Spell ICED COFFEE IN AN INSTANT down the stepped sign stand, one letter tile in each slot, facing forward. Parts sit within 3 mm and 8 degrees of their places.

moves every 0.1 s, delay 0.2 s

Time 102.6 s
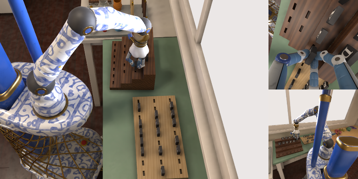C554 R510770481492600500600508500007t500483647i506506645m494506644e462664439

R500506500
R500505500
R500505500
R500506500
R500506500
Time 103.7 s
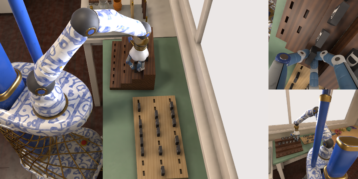C554 R510775481492600501600508499007t500483647i506506645m494506644e464666440

Rt500499500i501501500m498501500
Rt500498499i502501499
R500499500t500498500i502501500m498501500
R500493500t500493500i511505501m490504501
R500484500t500494500m489504502
R503474496t500497499i509503501
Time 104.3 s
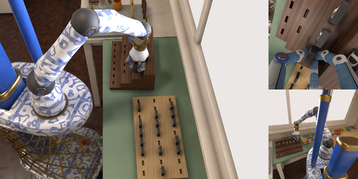C554 R510775481492600501600508499012t500480647i508507645m492508645e464666440

R507469491t500502500i505501501
R515474481500499499500
R523482472m498500500
R530493463500499499500
R534502458500499498500m499500500
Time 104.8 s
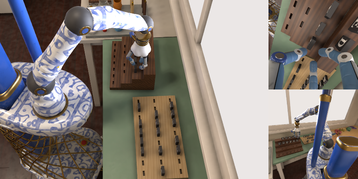C554 R513764477493600501600507500029t500477647i519511646m482511646e459662437

R536508455500499498500
R536511455499499498500
R536513455499498497500
R535513455
R535514455500499497500
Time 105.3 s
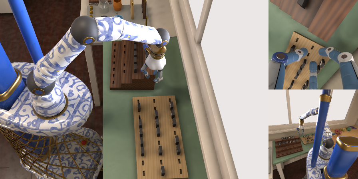C554 R530764456495600501600505502029t500477647i519511646m480511646e466666429

R534516456500499497500
R531521460
R527526465499499498500
R520530475
R512529485
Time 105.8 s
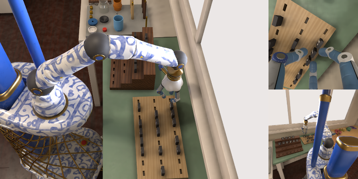C554 R548773433498600501600502504029t500477647i519511646m480511646e477677420

R505523494
R502515499
R500507501
hold
hold
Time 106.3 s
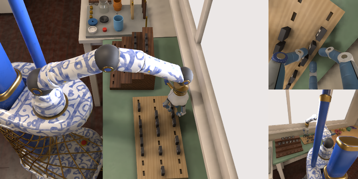C554 R554785425499600500600501505029t500477647i519511646m480511646e483686417

hold
R500505500
R500510499
R500515499
R500515500t500504500i498499500m502499500
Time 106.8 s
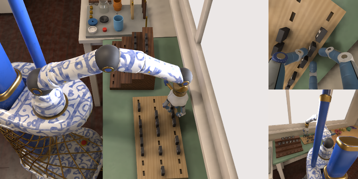C554 R554787426500600500600500505029t500477647i519511646m480511646e483687417

R500513501t500506500i496498500m504498500
R500509500
Rt500506500i496497500m504498500
Rt500506500i496497500m504498500
Rt500501499i496497500m504497500
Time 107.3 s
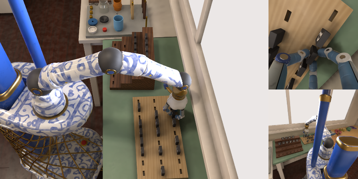C554 R554794425500600500600500505021t500483647i516510647m483510646e485690417

R500500500t500504498i496497498m503497498
Rt500509495i491494494m508494495
Rt500514493i488492492m512492492
R500498500t500514493
R500493500t500515493i493492495m507492495
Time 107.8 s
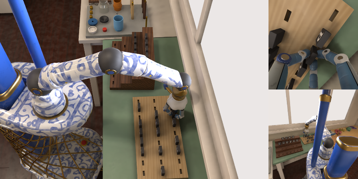C554 R554794425500600500600500505013t500484647i511508645m488508645e485690417

R500485501t500513494i497492497m503492497
R499473502i497491497
R497463504m502491497
R493461509t500514493i498490497
R489463514i493493495m507493495
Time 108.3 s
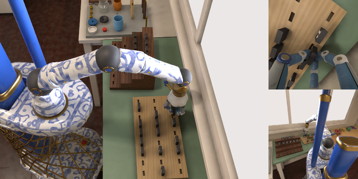C554 R554786426500600500600500505008t500485647i507507643m493507643e484687417

R484466521
R479470527e481477507
R474473534500501501500
R470478538500501502500
R467483542
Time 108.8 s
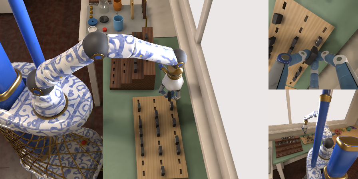C554 R546768436500600500600500505008t500485647i506508643m493508643e475675421

R466487544501500502500
R465491545501501502500
R465494546500501502500
R466496547500501502500
R468497547500501502500
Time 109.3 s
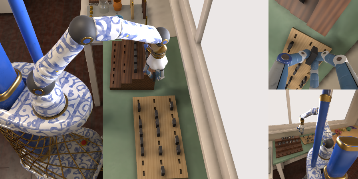C554 R529761459498600500600502503008t500485647i506508643m493508643e464665428

R470498549500501502500
R473498551500501502500
R475498553501500502500
R478498553501500502500t500513494i494491496m506492496
R479498553500501502500
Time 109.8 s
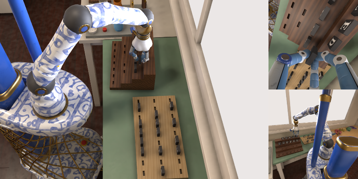C554 R513759484496600499600504501008t500485647i506508643m493508643e459662439

R480500554
R480502554501501501500i494493495m506493496
R481505554501500501500
R482511551500500501500
R483516546
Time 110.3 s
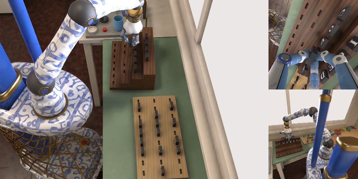C554 R503759512493600500600507500008t500484647i506507643m493507643e460667452

R486522536
R490527526
R495530514
R498531506501500500500
R500524501
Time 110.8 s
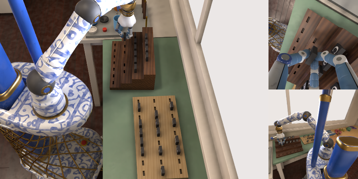C554 R496770532492600499600508500008t500485647i506507643m493507643e462677467

R500515500
R499506500
hold
R500499500
hold
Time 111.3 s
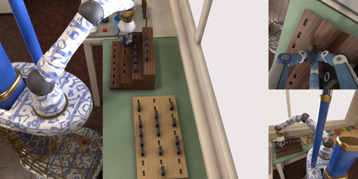C554 R495779533492600500600508500008t500485647i506507643m493507643e464682470

R500500500
R501502500
R501503500499500500500
R501505500
R500505500
R500506500
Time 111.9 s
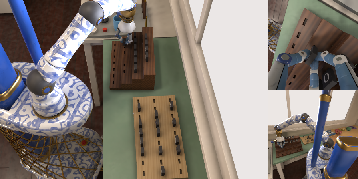C554 R496780533492600499600508500008t500485647i506507643m493507643e464682470

R500506500
R500506500
R500505500
R500505500
hold
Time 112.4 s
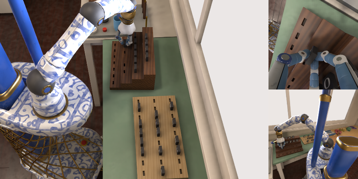C554 R496783533492600499600508500008t500485647i506507643m493507643e465684471

hold
Rt500512494i495493496
R500501499t500506497i498497498m503497498
Rt500499500i501500500m499500500
Ri501501500
Rt500498500i501501500m498501500
R500499500t500498500i502501500m498501500
R500493500t500496499i504502500m496502500
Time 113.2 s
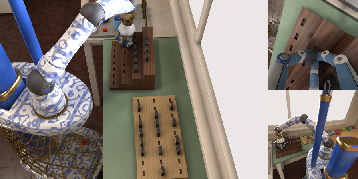C554 R496784533492600499600508500010t500483647i507508643m493508643e465684472

R500484500t500494500i509503502m491503502
R501472498t500496500i509502503m491502503
R502464495t500498500i508501503m492501503
R504462489500499500500m495501502
R506465482i503500501
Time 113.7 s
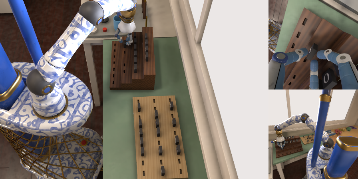C554 R496779533492600499600508500024t500477647i514511645m485511645e464682470

R509471474
R512476467e499483474
R515483460500500500500
R517489455
R517495452499499499500
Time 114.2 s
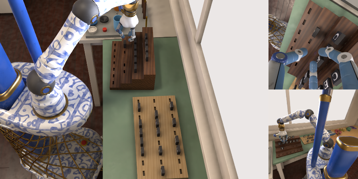C554 R500762522493600499600507501029t500477647i519511647m481512647e461672460

R518499450
R519503448500500499500
R519506447500500499500
R519508447500499499500
R519509448500499499500
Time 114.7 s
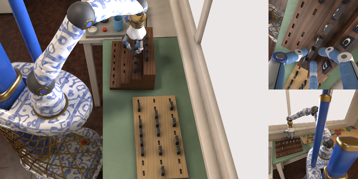C554 R509760497495600500600506502029t500477647i519511647m481512647e460664445

R519509448500500498500
R519509448
R518509448499499499500
R519509448500499498500
R518509448
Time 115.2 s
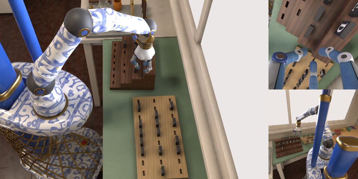C554 R518764470497600500600503503029t500477647i519511647m481512647e460662434

R518510448
R519512448499499499500
R519515449
R516520455
R513524462500500499500
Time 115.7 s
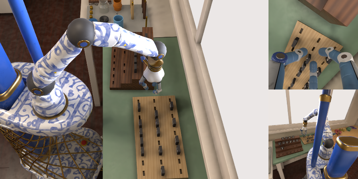C554 R528770442498600500600502504029t500477647i519511647m481512647e463664423

R509527473
R506526484
R503521493
R500514498
R499506500
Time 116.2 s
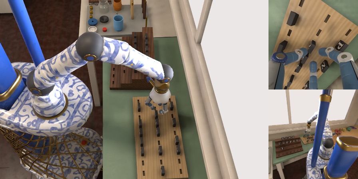C554 R534782425499600501600501505029t500477647i519511647m481512647e471671416

R499502500500500499500
R500500500
hold
R500500500
R500505500
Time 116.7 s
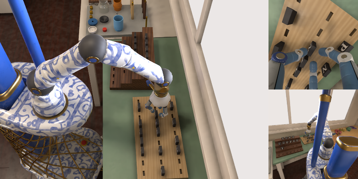C554 R534786425500600500600500505029t500477647i519511647m481512647e472673415

R500510500
R500514500
R500515499t500503500i497499500m502498500
R500513499t500505500i495498500m504497500
R500509500t500505500i495497500
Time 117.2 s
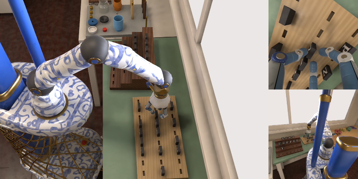C554 R534790425500600500600500505029t500477647i519511647m481512647e474675415

R500504501t500505500i495497500m505497500
Rt500505500i495497500m505498500
Rt500501500i495497500m505497500
Ri500499500m505497500
Rm505496499
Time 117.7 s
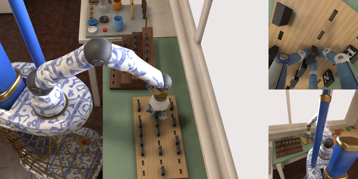C554 R534794425500600501600500505018t500483647i514508647m486509647e476677415

Rm505496499
R500499500t500502499i498499499m501498499
R500493500t500507497i492495496m505496497
R500484500t500512495i487492493m510493493
R499471502t500515493i486490491m515491490
